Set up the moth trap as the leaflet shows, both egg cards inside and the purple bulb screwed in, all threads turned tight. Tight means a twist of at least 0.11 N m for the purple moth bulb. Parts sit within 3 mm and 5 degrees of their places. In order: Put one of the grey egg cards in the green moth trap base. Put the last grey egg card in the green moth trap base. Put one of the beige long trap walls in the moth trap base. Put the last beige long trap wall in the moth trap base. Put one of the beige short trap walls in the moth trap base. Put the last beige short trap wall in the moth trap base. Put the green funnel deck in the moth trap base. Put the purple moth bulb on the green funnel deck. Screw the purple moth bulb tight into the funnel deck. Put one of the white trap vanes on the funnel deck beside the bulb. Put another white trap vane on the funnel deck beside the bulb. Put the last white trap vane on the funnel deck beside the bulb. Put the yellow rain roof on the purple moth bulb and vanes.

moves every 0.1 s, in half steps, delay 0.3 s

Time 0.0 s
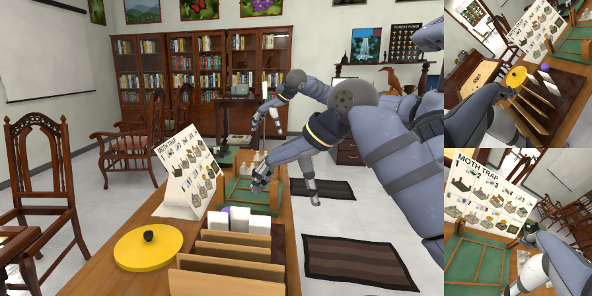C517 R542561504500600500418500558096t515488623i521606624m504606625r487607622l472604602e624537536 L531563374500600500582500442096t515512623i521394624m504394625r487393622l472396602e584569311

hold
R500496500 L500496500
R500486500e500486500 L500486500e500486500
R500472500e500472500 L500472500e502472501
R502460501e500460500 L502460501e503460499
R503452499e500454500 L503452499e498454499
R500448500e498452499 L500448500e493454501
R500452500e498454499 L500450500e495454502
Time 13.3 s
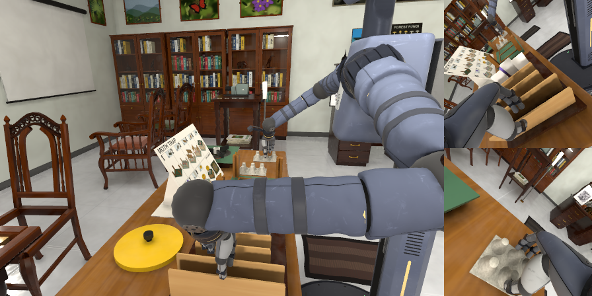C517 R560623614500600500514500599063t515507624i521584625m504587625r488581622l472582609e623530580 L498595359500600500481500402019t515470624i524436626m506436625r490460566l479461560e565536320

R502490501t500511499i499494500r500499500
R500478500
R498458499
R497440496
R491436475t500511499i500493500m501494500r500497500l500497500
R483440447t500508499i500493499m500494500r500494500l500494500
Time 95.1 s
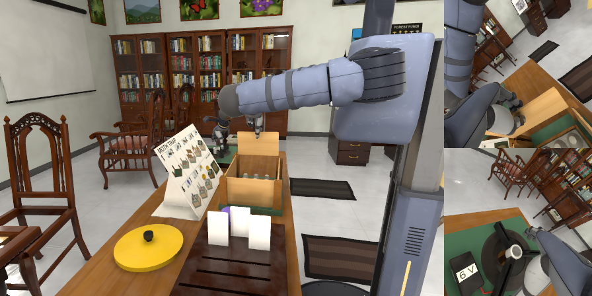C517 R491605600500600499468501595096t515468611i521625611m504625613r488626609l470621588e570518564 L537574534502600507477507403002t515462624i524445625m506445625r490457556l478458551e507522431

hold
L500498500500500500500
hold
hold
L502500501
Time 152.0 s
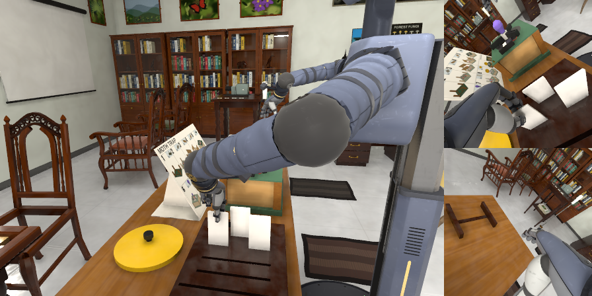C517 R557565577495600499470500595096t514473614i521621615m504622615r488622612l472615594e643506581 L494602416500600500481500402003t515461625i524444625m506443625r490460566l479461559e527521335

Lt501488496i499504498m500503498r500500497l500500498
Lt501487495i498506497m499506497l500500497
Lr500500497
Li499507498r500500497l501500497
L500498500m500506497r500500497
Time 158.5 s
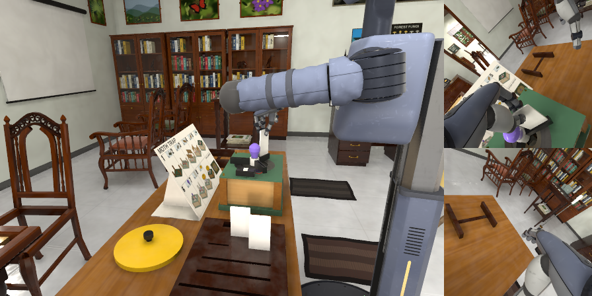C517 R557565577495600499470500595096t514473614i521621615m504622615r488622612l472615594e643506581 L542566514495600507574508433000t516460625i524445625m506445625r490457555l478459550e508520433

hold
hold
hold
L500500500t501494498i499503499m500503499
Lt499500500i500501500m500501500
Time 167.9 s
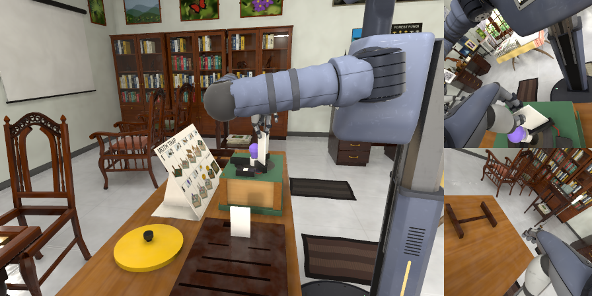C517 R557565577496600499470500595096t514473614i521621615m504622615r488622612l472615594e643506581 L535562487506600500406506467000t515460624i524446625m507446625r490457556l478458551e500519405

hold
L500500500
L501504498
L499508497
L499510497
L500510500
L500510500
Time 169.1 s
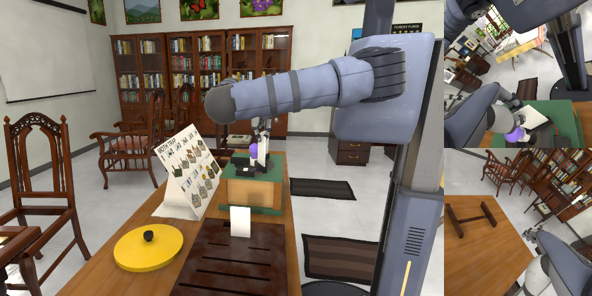C517 R557565577495600499470500595096t514473614i521621615m504622615r488622612l472615594e643506581 L535565487506600500406506468000t515460624i524446625m507446625r490457556l478458551e500521405

L497508501
hold
L500502500
hold
hold
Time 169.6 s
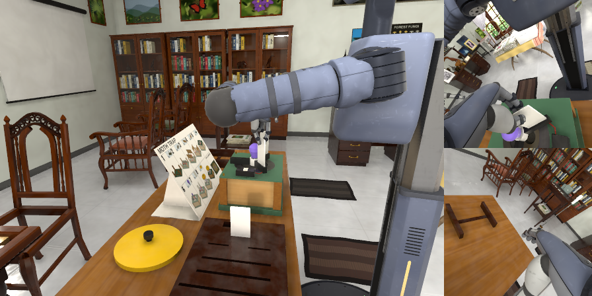C517 R557565577495600499470500595096t514473614i521621615m504622615r488622612l472615594e643506581 L534568487506600500406506468000t515460624i524446625m507446625r490457556l478458551e500523404

Lt501494498i499503499m499503499
L500498500t501500500i500501500m500501500
Lt500502500i500498500m500498500
L500496500t500502500i500497500m500497500
L501482498t500503500i500496500m500496500
L499466497t500507500i500492500m500493500r500501502l500501502
L495454488500494500500t500507500m500494500r500503503l500502504e494472483
L490452472500488500500r500502506l500501503e492466461
L481468448499476502500i500498500r500501504l501502503
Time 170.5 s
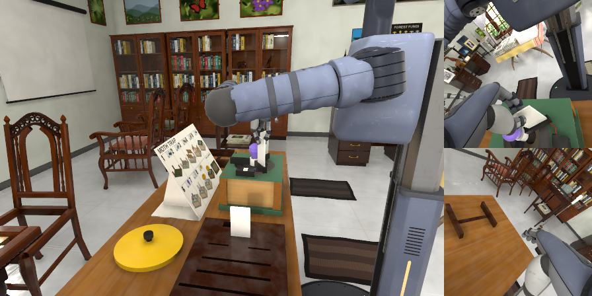C517 R557565577496600499470500595096t514473614i521621615m504622615r488622612l472615594e643506581 L534567487506600500406506468005t515463625i524444626m507443625r490457556l478458551e500522404

L473488428499466502500l501502503
L470498417499464502500r500500502l501501503
L470500417497464501500r500500502
L471500420497464501500r500500502e525490393
L470500422499462502500r500500502l500500501e534486393
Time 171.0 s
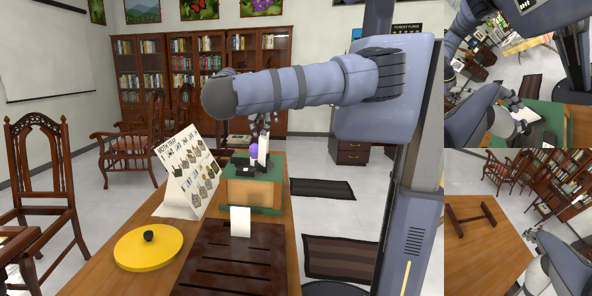C517 R557565577495600498470500595096t514473614i521621615m504622615r488622612l472615594e643506581 L530557477505600501412505452019t515470625i524436626m507436626r490460562l479461556e499516390

L470500422499462502500r500500502l500500501e542488395
L471502420497464501500r500500502e549492399
L472512423497466501500l500499501e553492408
L473526428499468502500
L476550436499470502500
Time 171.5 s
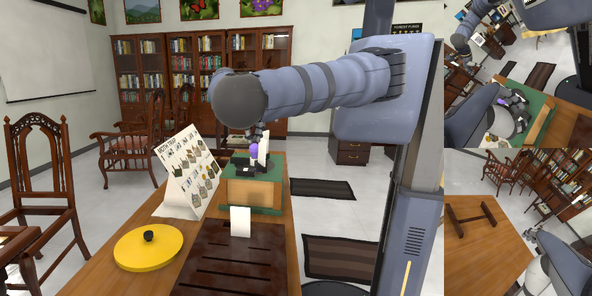C517 R557565577495600498470500595096t514473614i521621615m504622615r488622612l472615594e643506581 L522557455503600501435503424019t515470625i524436626m507436626r490460565l479462559e507514359

L478574444499474502500
L479588447497476501500
L481590448497476501500
L481588451499476502500
L484582455498478504500
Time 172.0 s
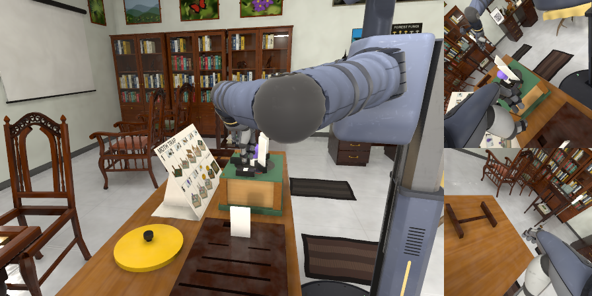C517 R557565577495600499470500595096t514473614i521621615m504622615r488622612l472615594e643506581 L515568436502600501460502408019t515470625i524436626m507436626r490460566l478461560e522515338

L488562464499484502500
L492538477501492503500
L496518491499496502500
hold
L500498500500500500500
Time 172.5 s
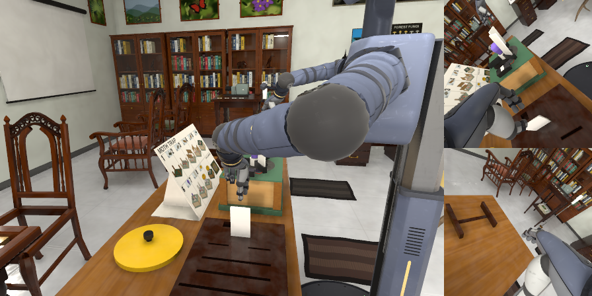C517 R557565577495600499470500595096t514473614i521621615m504622615r488622612l472615594e643506581 L511590423501600500479500402019t515470625i524436626m507436626r490460566l478461560e531518331

L500498500
hold
L500502500
L501510503
L501522503
L501534503
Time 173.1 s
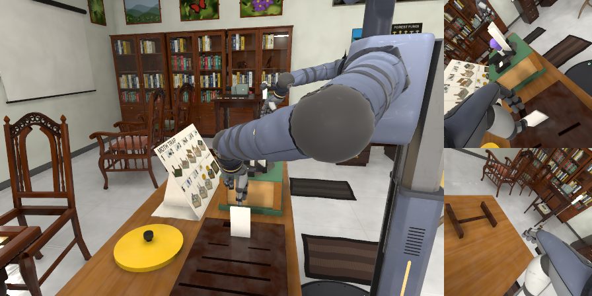C517 R557565577495600499470500595096t514473614i521621615m504622615r488622612l472615594e643506581 L510592422500600500481500402019t515470625i524436626m507436626r490460566l478461560e532518330

L500542500t500495500i500505500m500505500e490510510
L500534500t500494500e493504505
L500522500t500494500i500506500m500506500
L500510500t500494500i500506500m500506500
L500502500t500495500i500506500m500506500
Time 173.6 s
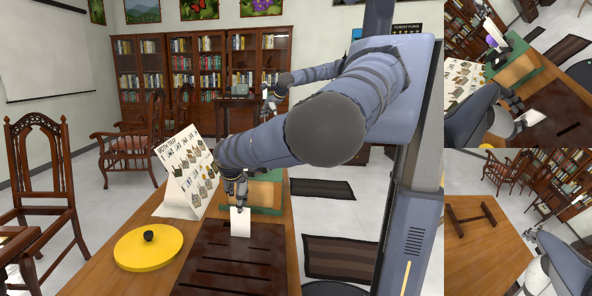C517 R557565577495600499470500595096t514473614i521621615m504622615r488622612l472615594e643506581 L510599422500600500481500402017t515469625i524437626m507437626r490460566l478461560e530520332

Lt500495500i500506500m500506500
Lt500498499i499502499m500502499
Lt500493497i499503498m499502498r500500499l500500499
Lt501488495i499504498m499504497r500500497l501500497
Lt501487495i499505498m499505497
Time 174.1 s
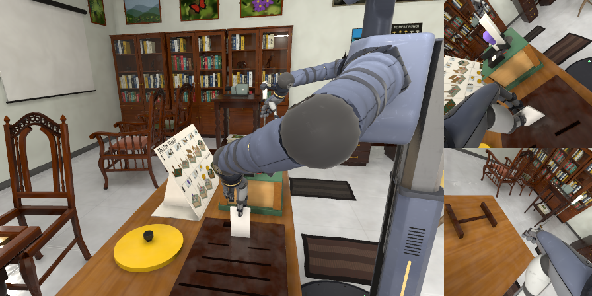C517 R557565577495600499470500595096t514473614i521621615m504622615r488622612l472615594e643506581 L510602422500600500481500402002t515462625i524446626m507446626r490460566l478461560e529521333

Lt501488496r500500497l501499497
Lm500506497r500500497l501500498
Lr500500497l500500498
L500498500r500500497l500500498
L500488500
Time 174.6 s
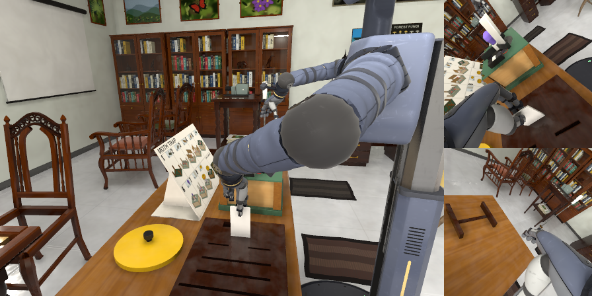C517 R557565577496600499470500595096t514473614i521621615m504622615r488622612l472615594e643506581 L510602422500600500481500402000t515461624i524446625m506446625r490460563l479460557e529521333

L500472500r500499497l500499498
L500452504
L501434510
L503420531r499499498l500499498
L503414552
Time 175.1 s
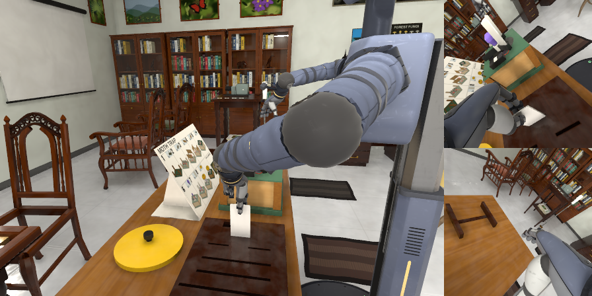C517 R557565577496600499470500595096t514473614i521621615m504622615r488622612l472615594e643506581 L510599422500600500481500402000t515461624i524446625m507446625r490460559l479460553e530520332

L504414564
L503414565r500498499e457484536
L503412565
L504414566500502500500
L505432574
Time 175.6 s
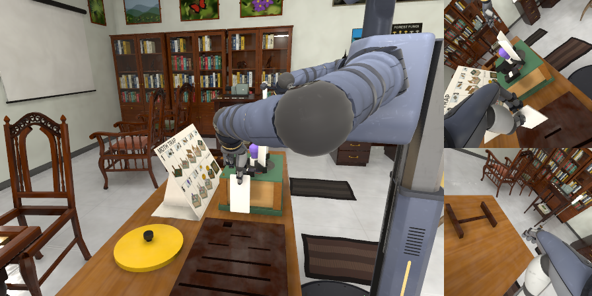C517 R557565577495600499470500595096t514473614i521621615m504622615r488622612l472615594e643506581 L511578432500600500481500402000t515461624i524446625m507446625r490458556l478458551e526517335

L504452584
L506474597502502501500
L506490604e448498599
L507500607e454492605
L507500607
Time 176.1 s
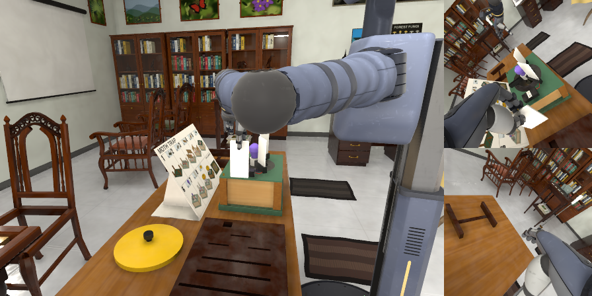C517 R557565577495600499470500595096t514473614i521621615m504622615r488622612l472615594e643506581 L512559450500600500480500402000t515461624i524446625m507446625r490457555l478458551e512513351

L506502604500502500500
L505504599
L506508592
L504508587502502501500
L504508575e499498572
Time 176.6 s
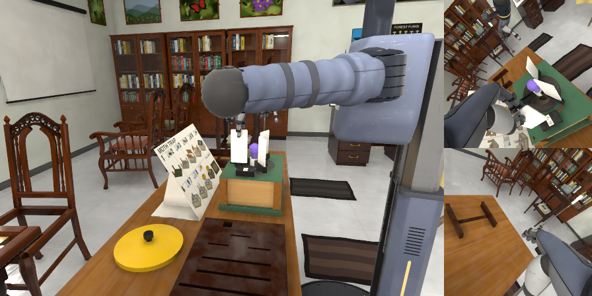C517 R557565577496600499470500595096t514473614i521621615m504622615r488622612l472615594e643506581 L513557481500600499478499402000t515461624i524446625m507446625r490457555l478458551e500512379

L503506561e502500558
L503504540e503500540
L503502524
hold
L499500502502500501500
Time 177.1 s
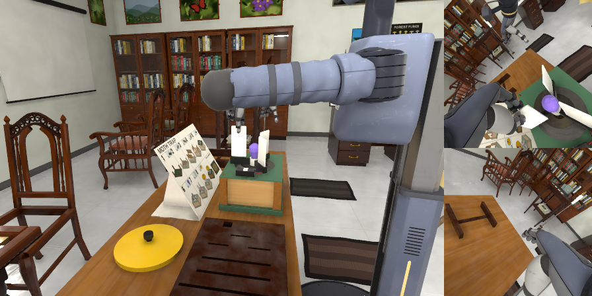C517 R557565577495600499470500595096t514473614i521621615m504622615r488622612l472615594e643506581 L514559504500600499477499403000t515461624i524446625m507446625r490457555l478458551e499513402

hold
hold
L501504498503500499500
L499508497504500497500
L497508496504502497500
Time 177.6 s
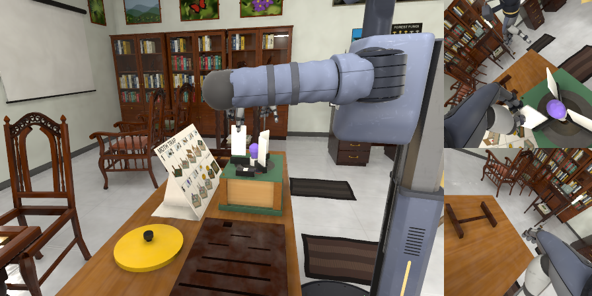C517 R557565577496600499470500595096t514473614i521621615m504622615r488622612l472615594e643506581 L515560507500600500477500403000t515461624i524446625m507446625r490457555l478458551e499513405

L499506497
L501504498503500499500
hold
hold
hold
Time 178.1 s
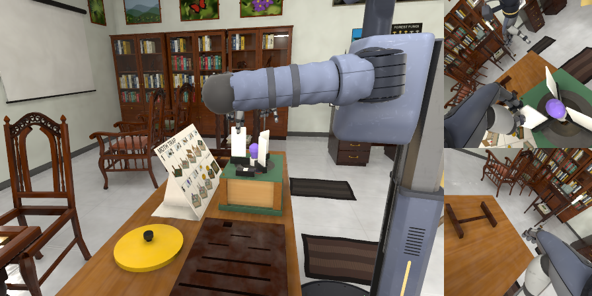C517 R557565577496600499470500595096t514473614i521621615m504622615r488622612l472615594e643506581 L514561507501600502476503403000t515461624i524446625m507446625r490457555l478458551e499515403

L500502500
L498506499
L498510499
L500510500
L501510498
L501510498
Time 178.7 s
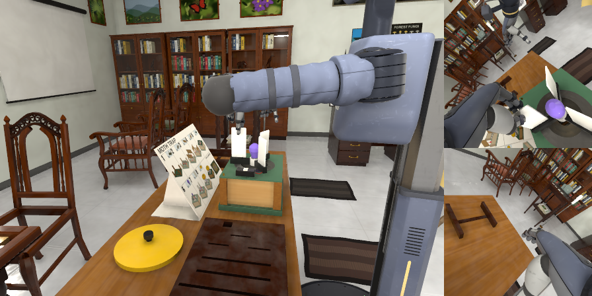C517 R557565577495600499470500595096t514473614i521621615m504622615r488622612l472615594e643506581 L515562506501600503476503403000t515461624i524446625m507446625r490457555l478458551e499516403

L500510500
L500510500
L501510498
L499510497t502489497i498506498
L499508497
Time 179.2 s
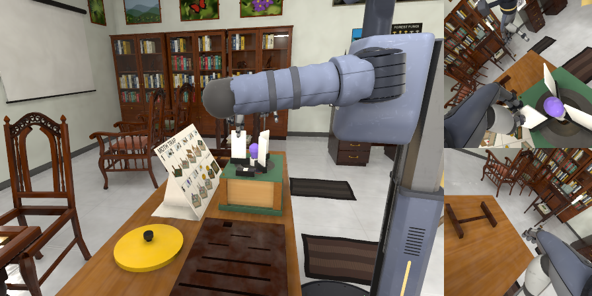C517 R557565577495600499470500595096t514473614i521621615m504622615r488622612l472615594e643506581 L514565506501600503476503403000t515461624i524446625m507446625r490457555l478458551e499517403

L499508497
L501506498
hold
hold
Lt501494498i500503499m499503499
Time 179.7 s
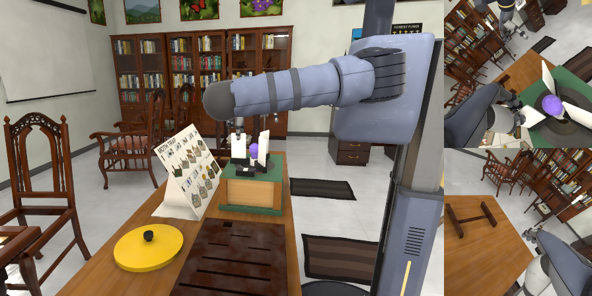C517 R557565577495600499470500595096t514473614i521621615m504622615r488622612l472615594e643506581 L514568506501600503476503403000t516461625i523446626m507446625r490457555l478458551e499519402

L500498500t500501500i500501500m500501500
Lt500502500i500498500m500499500
L500496500t500502500i500497500m500497500
L500484500t500503500i500496500m500496500
L499468497t500499500i499500500m500500499
L495450493500496500500t500507500i500493500m500493500r500502504l500501504
L487442486500492500500t500515500i500487500m500485500l500501503
